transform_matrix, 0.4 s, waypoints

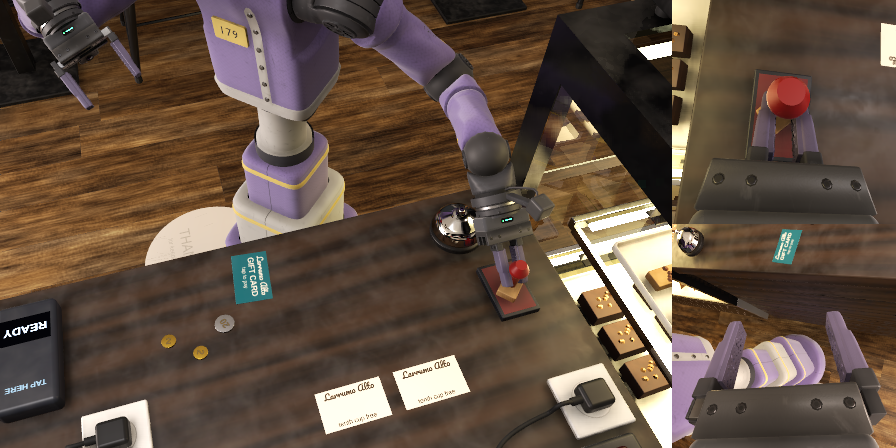R 300 -78 1142, 22 78 -59, 86 -44 -25, 68. L 206 517 964, 55 56 -62, 71 -70 0, 12. Camera 751 522 1725, -53 -28 -80, -48 88 0
right matrix: 0.454 0.863 0.220 0.300 0.451 -0.436 0.778 -0.078 0.768 -0.254 -0.588 1.142; gripper: 0.068
left matrix: 0.431 0.712 0.554 0.206 0.440 -0.702 0.560 0.517 0.788 0.002 -0.616 0.964; gripper: 0.012

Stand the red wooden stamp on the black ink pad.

right matrix: 0.454 0.863 0.221 0.300 0.451 -0.436 0.779 -0.079 0.769 -0.254 -0.587 1.142
left matrix: 0.432 0.713 0.552 0.206 0.441 -0.701 0.560 0.516 0.786 0.002 -0.618 0.961; gripper: 0.000
